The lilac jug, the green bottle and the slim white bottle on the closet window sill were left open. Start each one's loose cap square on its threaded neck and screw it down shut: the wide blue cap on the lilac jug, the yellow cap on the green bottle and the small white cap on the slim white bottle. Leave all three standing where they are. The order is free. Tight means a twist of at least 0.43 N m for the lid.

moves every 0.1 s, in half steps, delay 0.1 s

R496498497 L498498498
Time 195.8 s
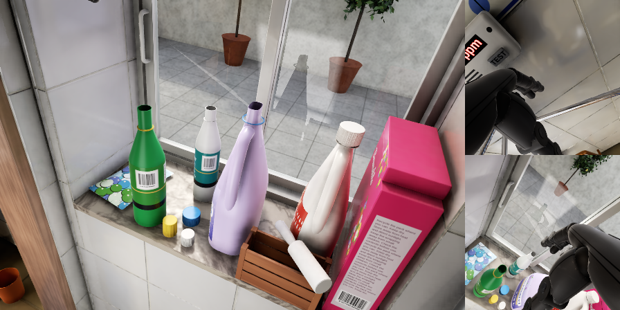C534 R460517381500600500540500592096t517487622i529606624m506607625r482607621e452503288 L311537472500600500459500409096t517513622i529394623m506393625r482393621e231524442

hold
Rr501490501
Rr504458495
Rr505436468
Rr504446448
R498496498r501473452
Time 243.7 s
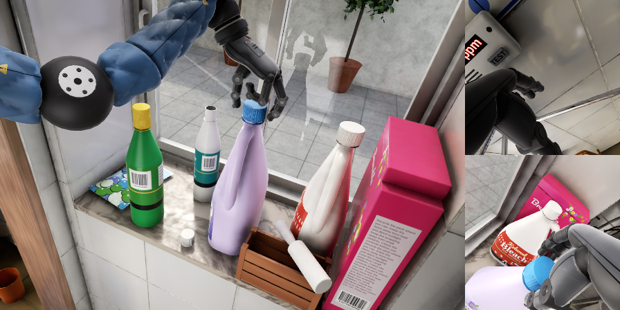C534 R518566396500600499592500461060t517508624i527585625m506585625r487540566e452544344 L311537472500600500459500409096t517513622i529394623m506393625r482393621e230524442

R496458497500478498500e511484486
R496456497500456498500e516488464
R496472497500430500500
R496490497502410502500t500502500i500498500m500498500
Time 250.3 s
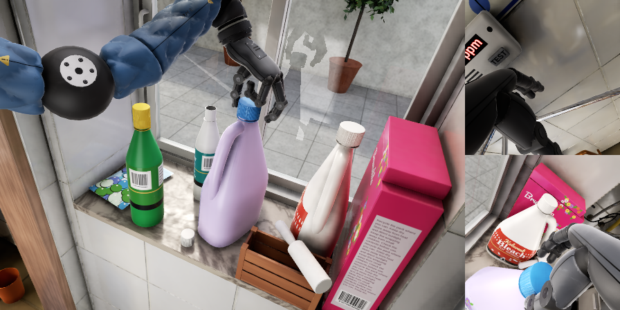C534 R518567395497600502586503450063t516503623i527583624m506584624r487542561e451542347 L311537472500600500459500409096t517513622i529394623m506393625r482393621e230523442

Rt502504501r500499505
R499496496t500506501r500499504
R499480496t500507501
R499462496
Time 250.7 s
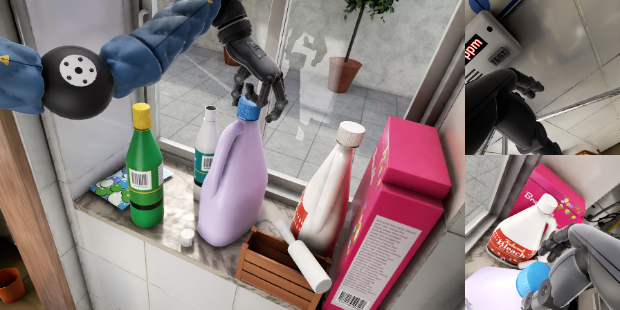C534 R518566395497600502586503450064t519504624i527585624m506585624r487540566e451541347 L311537472500600500459500409096t517513622i529394623m506393625r482393621e230524442

R498450498t499506500
R496450497
R496468497t499503500
R496488499t499499499
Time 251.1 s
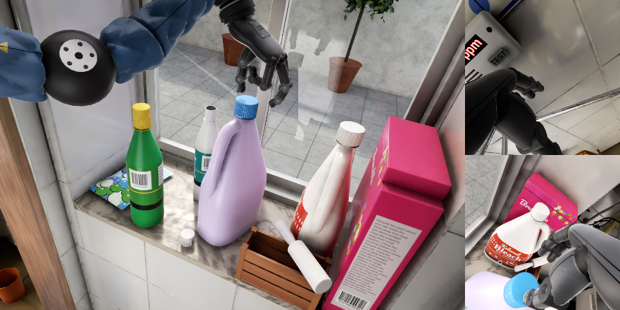C534 R518557395497600502586503450058t518510624i527585624m506585624r487540567e452537348 L311537472500600500459500409096t517513622i529394623m506393625r482393621e230523442

hold
hold
Rt500499500
hold
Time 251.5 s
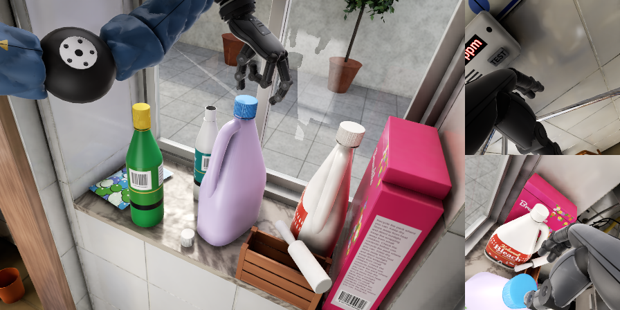C534 R518556395497600501587503450059t517509623i527585624m506585624r487540567e452536349 L311537472500600500459500409096t517513622i529394623m506393625r482393621e230524442

R491500505
R481506515
R478518523
R481530519
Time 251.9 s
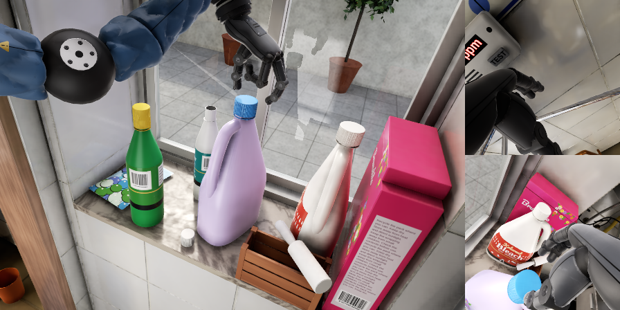C534 R516558398497600502587503450060t517508623i527585624m506585624r487540567e451537350 L311537472500600500459500409096t517513622i529394623m506393625r482393621e230524442

R486534510
R494532501
R496520497
R496508497
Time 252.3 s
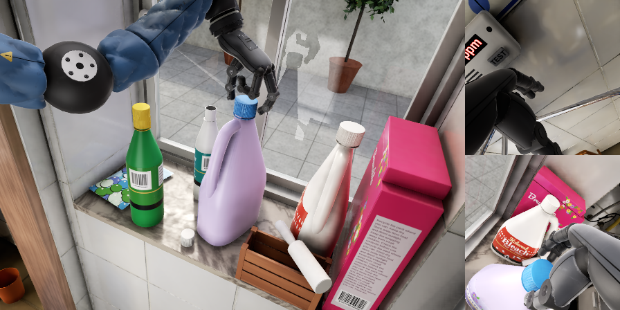C534 R514565400497600501587503450060t517508623i527585624m506585624r487540567e450541350 L311537472500600500459500409096t517513622i529394623m506393625r482393621e230524442

hold
hold
Rt500506500i499494500m500495500
hold
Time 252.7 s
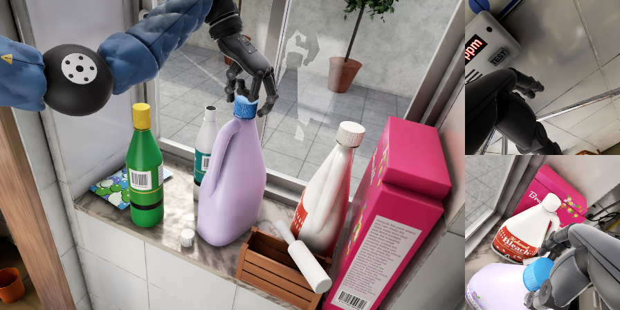C534 R514566400497600502587503450060t517508623i527585624m506585624r487540567e450542350 L311537472500600500459500409096t517513622i529394623m506393625r482393621e230524442

hold
Rt500504500i500495500m500495500
Rt500504500i500495500
Rm500496500
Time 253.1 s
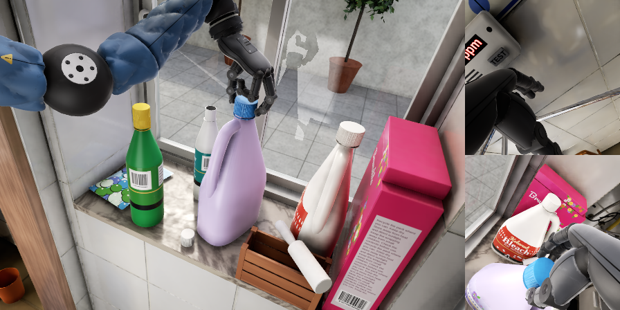C534 R514566400497600502587503450047t517515623i526578624m506579624r487540567e450542350 L311537472500600500459500409096t517513622i529394623m506393625r482393621e230524442

Rt500504500i500496500m500496500
Rt500499500i500496500m500501500
Ri500496500m500501500
Rt500507500i500498500m500497500
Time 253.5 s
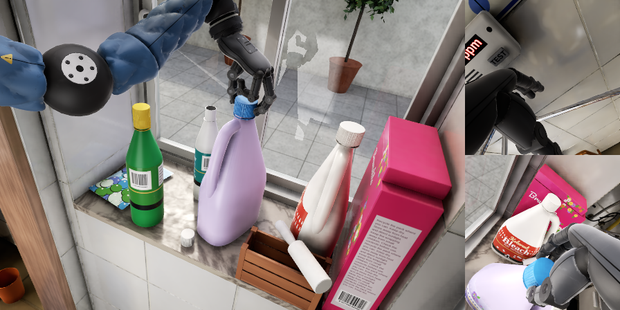C534 R514566400497600502587503450043t517516624i526574624m506577624r487540567e450542350 L311537472500600500459500409096t517513622i529394623m506393625r482393621e230524442

Rt501524495i499490498m500488497r500500498
Rt503538488i499483495m500481494r500500497
R496488497t504541485i498480494m500480493
R499470496t504541485i498478494m500478493r500500497
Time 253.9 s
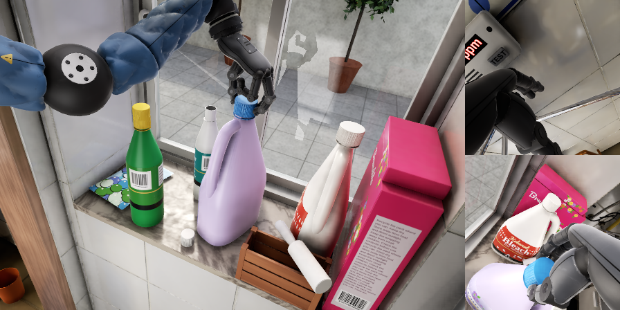C534 R514566400497600501587503450038t517519623i526572624m506576624r487540565e450542350 L311537472500600500459500409096t517513622i529394623m506393625r482393621e230524442

R499460494500496500500r500500497
R501456494502490498500t504541484i498479494
R500462490502486498500r500500497
R500462488500484498500
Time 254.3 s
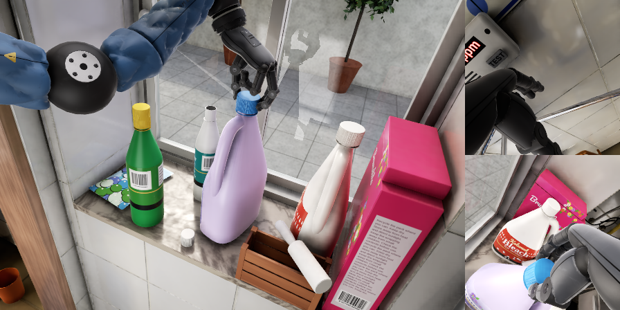C534 R515562400496600501589504454037t516520623i526571625m506576625r487540561e451540350 L312537472500600500459500409096t517513622i529394623m506393625r482393621e230523442

R500470490500482498500
R502478490500482500500r500501497
R502486490500484500500
R502484490500484500500
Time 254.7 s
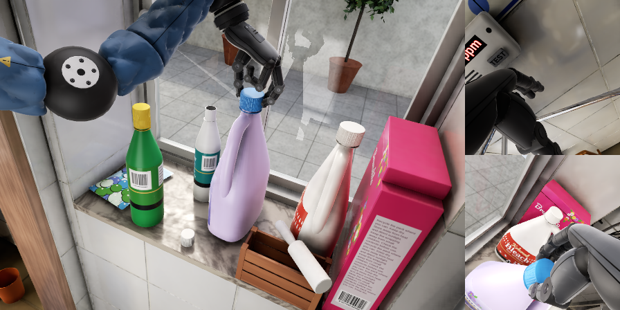C534 R516560398497600501594503466037t515521623i526571625m506576625r487541558e452541346 L311537472500600500459500409096t517513622i529394623m506393625r482393621e230523441

R502484488500482500500
R502482490500482498500r500502499
R500488490500486498500
R499496494502490500500
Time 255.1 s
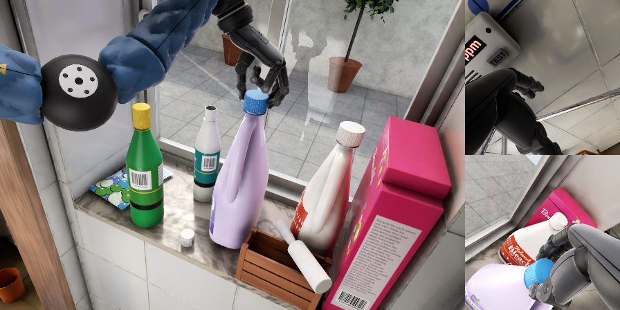C534 R518560396497600500598503479037t515520623i526571625m506577625r487542557e453542341 L311537472500600500459500409096t517513622i529394623m506393625r482393621e230524441

R497504495500494500500
R494506497
R494506497
R494504497
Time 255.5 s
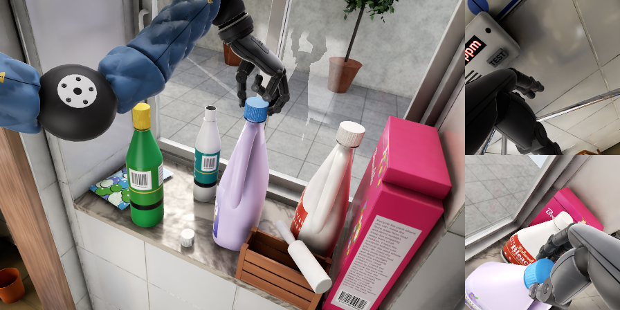C534 R518564396497600500598503483037t515520623i526571625m506577625r486543556e454544339 L311537472500600500459500409096t517513622i529394623m506393625r482393621e230524441

R493512495500500500500t503522495i499490498m500488497e500502498
R495512495t500500501i500500501m500499500
Rt500499500i500501500m500501500
Rt500499500i500501500m500502500
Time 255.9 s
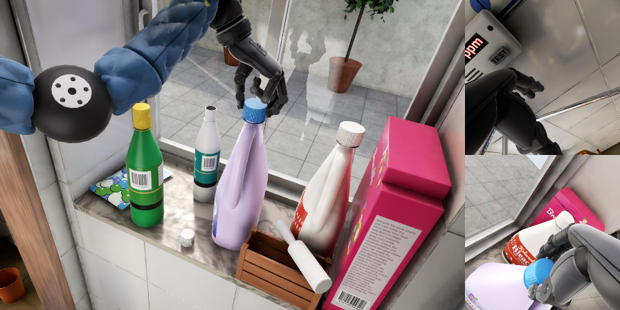C534 R518565396498600501598502483040t515518624i526572625m506577626r486543556e454544338 L310537472500600500459500409096t517513622i529394623m506393625r482393621e230524442

Rt500500499i500502499m500502500
Rt500499500i500503500m500503500
Rt500492500i501509500m500507500r500498504
Rt500486500i501516500m500511500r500497506
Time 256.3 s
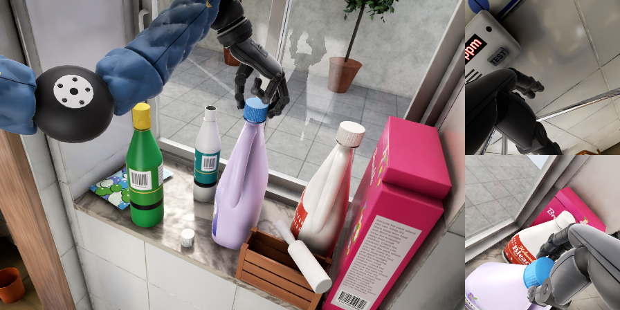C534 R518565396498600501598503483044t516517623i526575625m506580626r486543556e454544338 L311537472500600500459500409096t517513622i529394623m506393625r482393621e230524442

Rt501488499i501515499m500508499r500498507
Rt501495500i501506500m500502499r500499506
Rt501501500i500498500m500498499r500500504
Rr500500503
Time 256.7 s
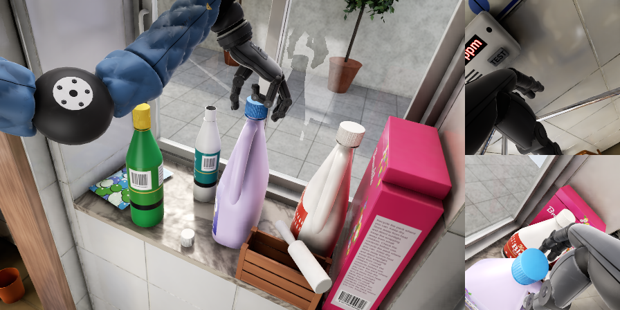C534 R518566395497600500598503483067t517505623i527589624m506588625r487540564e454545338 L311537472500600500459500409096t517513622i529394623m506393625r482393621e230524442

Rt500503500m500498500
Rm500499500
R496488497t500501500
R496470497
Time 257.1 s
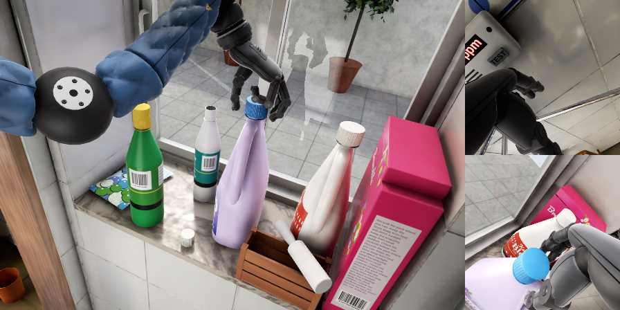C534 R518567396497600500598503483061t517508623i527586625m506586625r487540566e454545338 L311537472500600500459500409096t517513622i529394623m506393625r482393621e230524442

R496454497
R496448497
R496458499
R498478500
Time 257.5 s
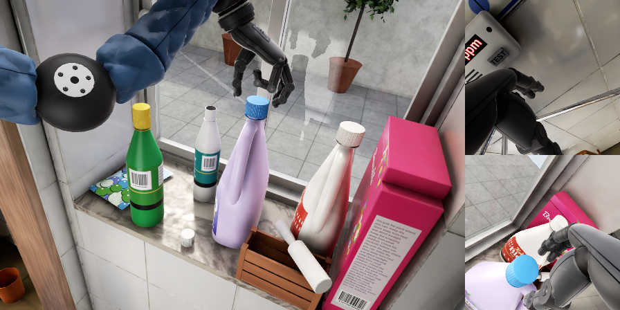C534 R518558395497600500598503483061t517508623i527586625m506586625r487540566e454541339 L311537472500600500459500409096t517513622i529394623m506393625r482393621e230524442

R498494498
hold
hold
hold
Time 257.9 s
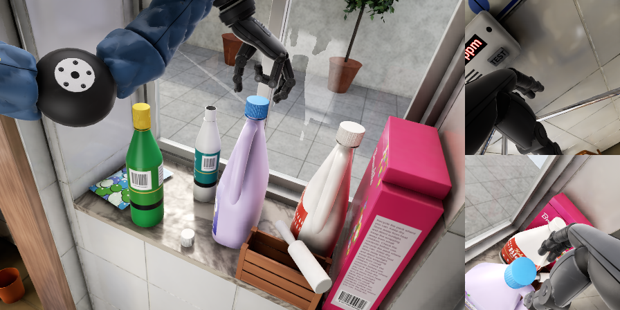C534 R518557396497600500598503483061t517508623i527586625m506586625r487540566e454540340 L311537472500600500459500409096t517513622i529394623m506393625r482393621e230524442

R481496483500494498500t500503500i500497500m500497500
R463496465498486498500t500506500i500495500m500495500
R448498447495478495500i500495500m500495500
R438504437493472495500t500505500i500495500m500495500
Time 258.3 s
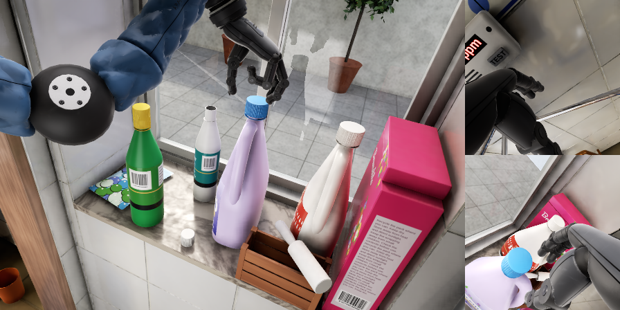C534 R513556391498600499599501490055t517511623i527583625m506582625r487540566e455543334 L311537472500600500459500409096t517513622i529394623m506393625r482393621e230524442

R435518440493468495500t500504500i500495500m500495500e504512393
R440532449493466495500t500499500i500499500m500499500
R447552463490466496500t500510499i500495500m500495499r500500499
R454568472490466496500t500501500i500498500m500499500r500500501
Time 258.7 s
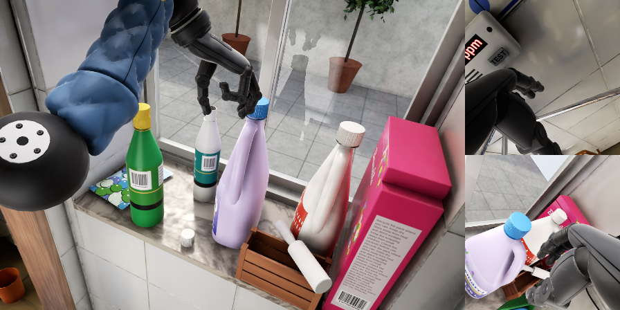C534 R501562379505600493599496514047t517514623i526578625m506578625r487540566e456546311 L311537472500600500459500409096t517513622i529394623m506393625r482393621e230524442

R462582483493466495500t500507499i500496499m500496499r500500499
R467590490493466495500t500498500i500501500m500501500r500500501
R471596491493466495500i500501500
R471596491493466495500m500501501
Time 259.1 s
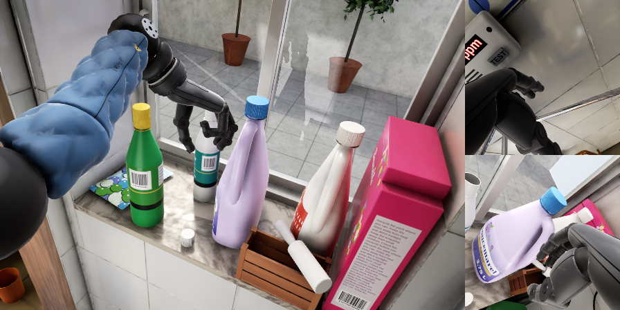C534 R493581376512599489592494539040t517519623i526576624m506576624r487540566e453545295 L311537472500600500459500409096t517513622i529394623m506393625r482393621e231524442

R471596491493468495500
R471596493493468493500
R471596493493466493500
R473596493491466492500
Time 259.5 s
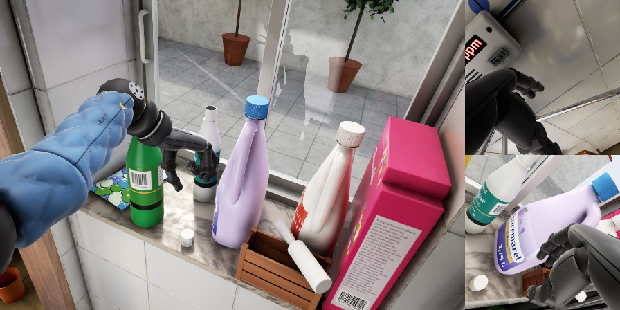C534 R488603375519597487578492562042t517517623i526576624m506576625r487540567e449549288 L311537472500600500459500409096t517513622i529394623m506393625r482393621e231524442

R476596498493466495500
R483594505493466495500
R492590513493468493500
R499580518495472493500
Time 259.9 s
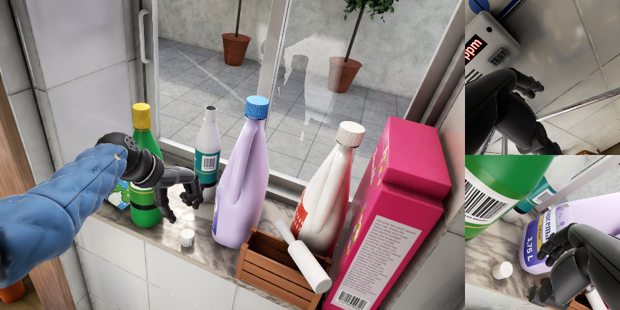C534 R484624376527595487560494580043t517517623i526576624m506576625r487540567e445557287 L311537472500600500459500409096t517513622i529394623m506393625r482393621e231524442

R501560516497478495500
R502538514496486497500
R501516508498492498500
hold
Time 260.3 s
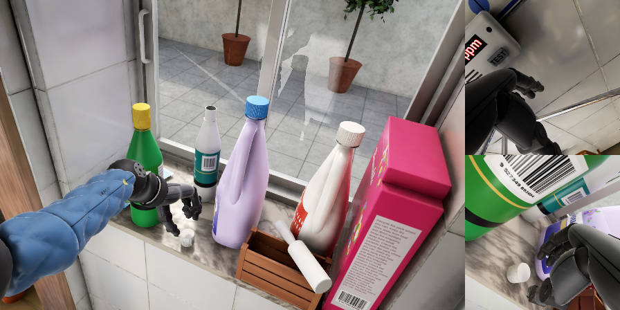C534 R485636379532594488547495588043t517517623i526576624m506576625r487540567e443565291 L311537472500600500459500409096t517513622i529394623m506393625r482393621e231524442

hold
hold
hold
R500498498
hold
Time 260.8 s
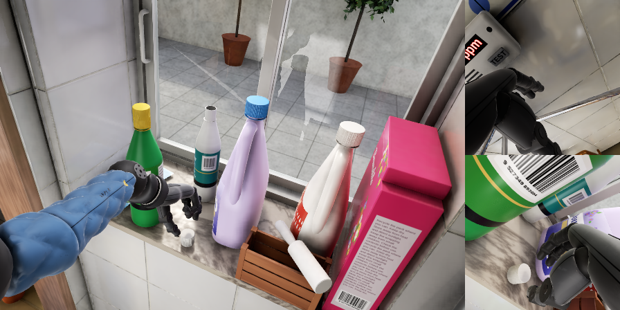C534 R485636380533594489547495588043t517517623i526576624m506576625r487540567e442565292 L311537472500600500459500409096t517513622i529394623m506393625r482393621e231524442

hold
hold
R503516507
R506536511
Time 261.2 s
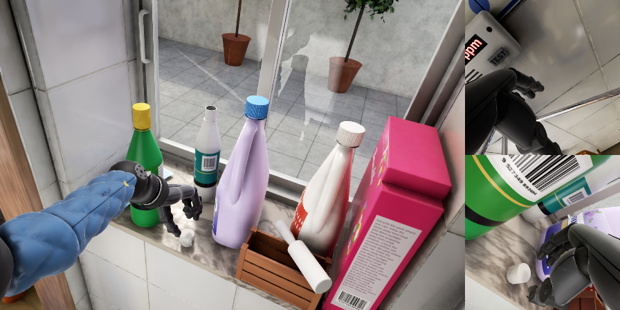C534 R486637380533594489547495588043t517517623i526576624m506576625r487540567e442565292 L311537472500600500459500409096t517513622i529394623m506393625r482393621e231524442

R504544511
R501540504
R500534500
R498528498
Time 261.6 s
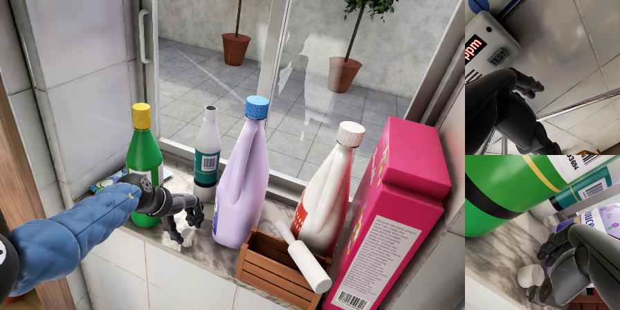C534 R487647382532594488547495588043t517517623i526576624m506576625r487540567e439572296 L311537472500600500459500409096t517513622i529394623m506393625r482393621e231524442

R496516499
hold
hold
Rt500502500i500498500m500497499
Rt500504500i500496500m500495499
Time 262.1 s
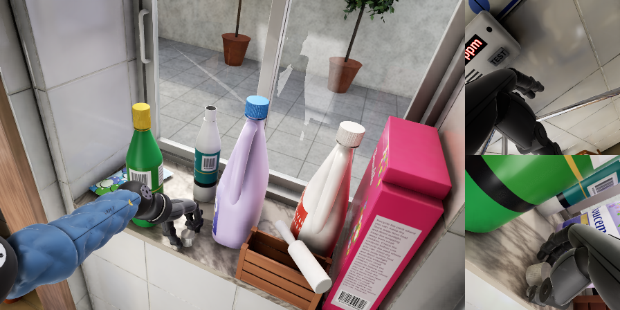C534 R487650382533594488547495588042t517517623i526576624m506576625r487540567e438574298 L311537472500600500459500409096t517513622i529394623m506393625r482393621e231524442

Ri500496500m500495500
Rt500504500i500496500m500496500
Rt500503500i500496500m500496500
Rt500503500i500496500m500495500
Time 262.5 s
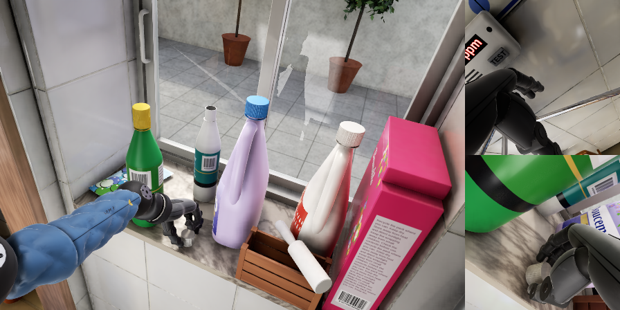C534 R487650382532594488547495588033t517521623i526572624m506571624r487540567e438574298 L311537472500600500459500409096t517513622i529394623m506393625r482393621e231524442

Rt500503500i500496500
Rt500499500i500496500m500501500
Ri500496500
Ri500496500m500501500
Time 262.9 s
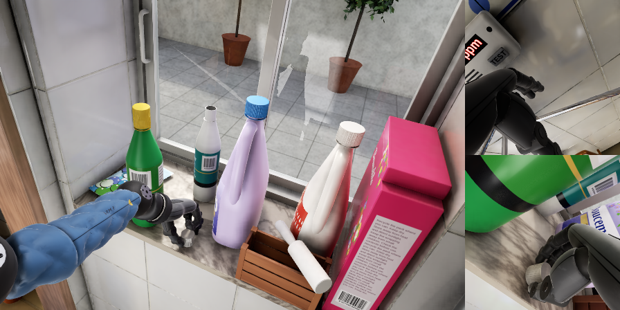C534 R487650382532594488547495588030t517522623i525567624m506569625r487540567e438574298 L311537472500600500459500409096t517513622i529394623m506393625r482393621e231524442

Rt500502500i500501500m500499500
Rt500507499i500500499m500496499r500500498
Rr500500497
Ri500497499
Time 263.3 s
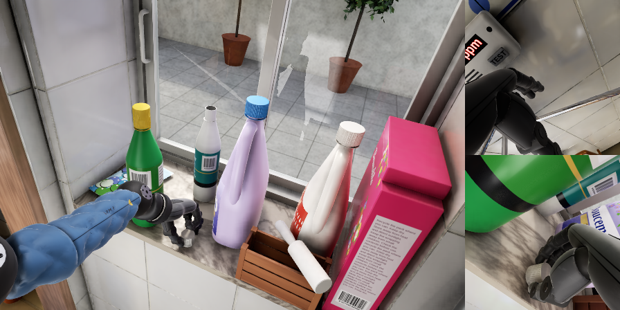C534 R487650382532594488547495588028t517523623i525567624m506568624r487540566e438574298 L311537472500600500459500409096t517513622i529394623m506393625r482393621e231524442

Rr500500497
Rt501507499i500496500m500496499r500500497
Rt501508499
R498492498r500500497
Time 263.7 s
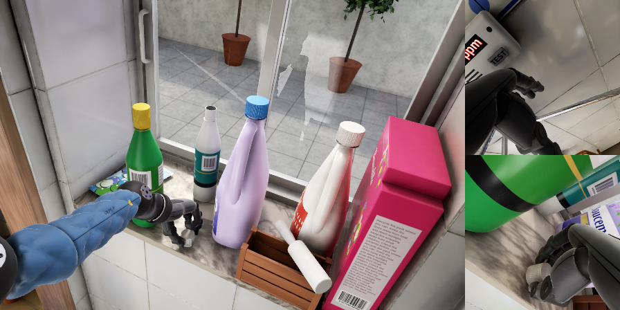C534 R487650382532594488547495588027t517523623i525566624m506568624r487540562e438574298 L311537472500600500459500409096t517513622i529394623m506393625r482393621e231524442

R498472498t501509499i500495499m500495499r500500497
R498446500m500494499e524468490
R495420505t501510498i500494498r500501497
R490402510500500502500t501511498m500494498
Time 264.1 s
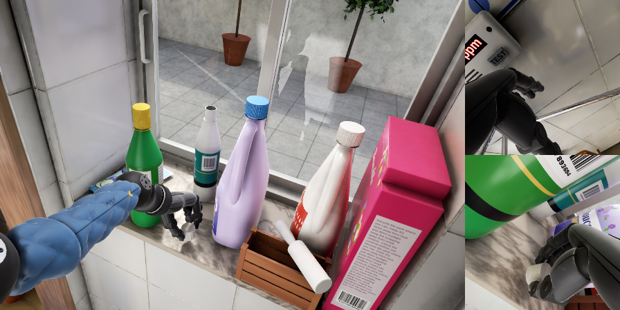C534 R487642382533594488547495588027t517524624i525566625m506567625r487540559e440571296 L311537472500600500459500409096t517513622i529394623m506393625r482393621e231524442

R487392516
R484388520t501513497i500494499m500494498r500501499
R484388522t501514497
R484388522500498500500m500494498r500501499
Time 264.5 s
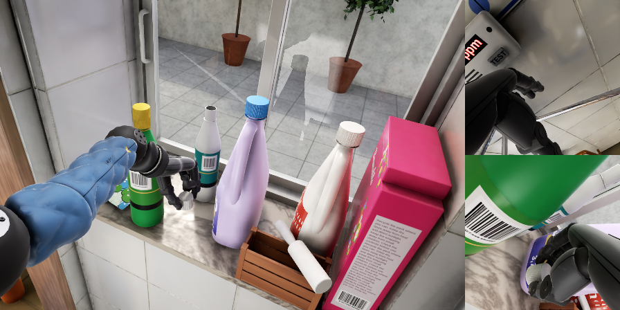C534 R484619386532594489547495588026t517524624i525566624m506567625r487542557e447559294 L311537472500600500459500409096t517513622i529394623m506393625r482393621e231524442

R486390524
R491390529500496498500
R498394534500494498500
R507396542500490500500
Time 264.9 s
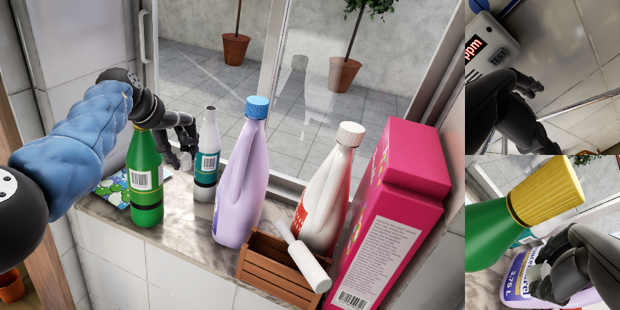C534 R482596392533594489545494589026t517524624i525566625m506567625r486543556e451551296 L311537472500600500459500409096t517513622i529394623m506393625r482393621e231524442

R516402551502486500500
R523408559502484498500
R528416564503482496500
R533418567503480496500
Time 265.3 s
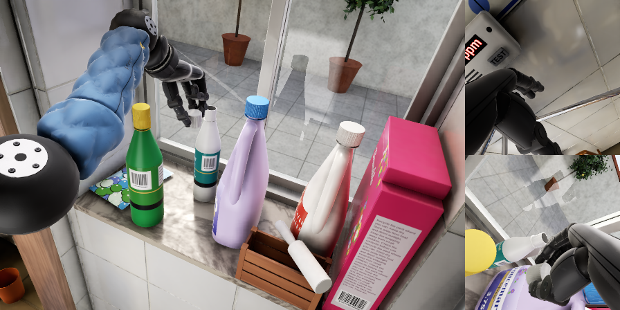C534 R486575404534594494535494594026t517524624i525566625m506567625r486543556e454550307 L311537472500600500459500409096t517513622i529394623m506393625r482393621e231524442

R535420567503478496500
R537420569505478497500
R537420569505480495500
R535422567503478494500
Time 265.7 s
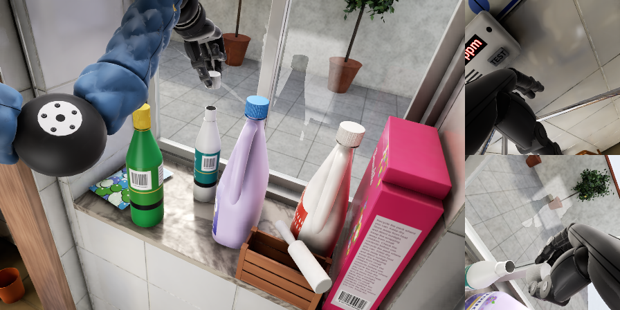C534 R495559420536593501519491598026t517524624i525566625m506567625r486543556e455548326 L311537472500600500459500409096t517513622i529394623m506393625r482393621e231524442

R530432562503472494500
R524450551505468495500
R510490526505464495500
R496528499505462493500
